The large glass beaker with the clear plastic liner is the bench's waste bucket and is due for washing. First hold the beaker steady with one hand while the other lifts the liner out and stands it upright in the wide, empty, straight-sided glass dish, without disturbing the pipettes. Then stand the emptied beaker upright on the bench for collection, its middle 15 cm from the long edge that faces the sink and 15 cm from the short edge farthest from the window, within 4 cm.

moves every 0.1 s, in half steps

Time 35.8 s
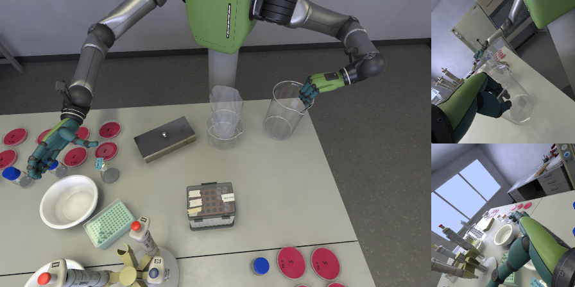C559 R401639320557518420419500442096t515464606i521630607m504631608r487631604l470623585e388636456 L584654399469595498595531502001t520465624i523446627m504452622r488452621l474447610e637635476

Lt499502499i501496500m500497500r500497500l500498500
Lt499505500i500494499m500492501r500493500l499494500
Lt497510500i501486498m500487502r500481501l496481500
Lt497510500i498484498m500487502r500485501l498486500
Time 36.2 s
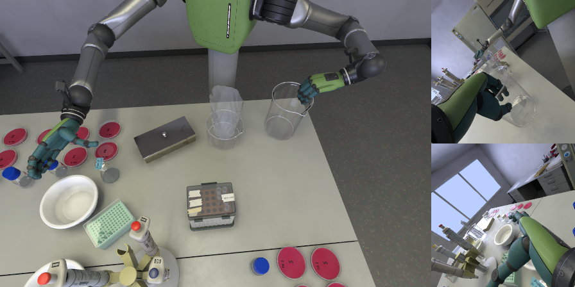C559 R401639320557518420419500442096t515464606i521630607m504631608r487631604l470623585e388636456 L584654399469595498595531502019t517473624i524436625m504441624r488439622l472434610e637635476

Lt497505501i498491500m500488502r500491500l500492499
Lr500495500l501497499
Li499502501
L500496500t500501500i499500500m500497500r499496500l500497500
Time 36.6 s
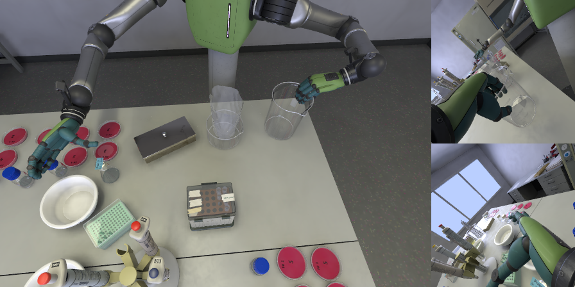C559 R401639320557518420419500442096t515464606i521630607m504631608r487631604l470623585e388636456 L584654399469595498595531502030t515476625i521431626m504432625r488431622l473429609e637635476

L502482500t500506500i500494500m500492501r499492500l500492500
L504466503t500511500i500489500m500489501r500489500l500491500
L504448503m500491500r500491500l500493500
L508436503l499495500e506490485
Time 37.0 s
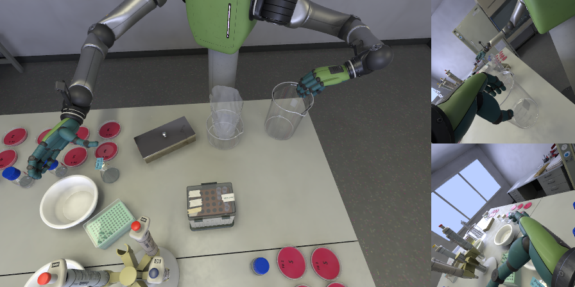C559 R401639320557518420419500442096t515464606i521630607m504631608r487631604l470623585e388636456 L585646399469595498595531502050t515486625i521420626m504421626r487420622l473419609e638634475

L517426506r500498500e506492483
L529422510l500498500e506488485
L537424513e508486489
L538434515e505486491
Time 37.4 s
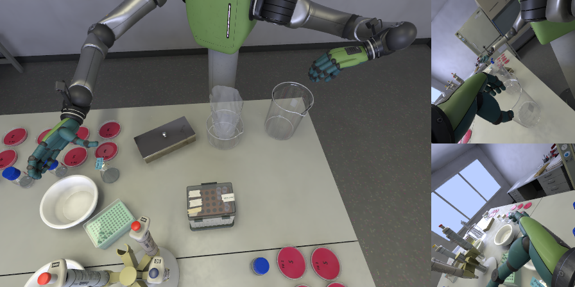C559 R401639320557518420419500442096t515464606i521630607m504631608r487631604l470623585e388636456 L591630402470595497595530502052t515487625i521420626m504420625r487419622l473417609e639631472

L533448513
L523464509
L512482504
L504494501
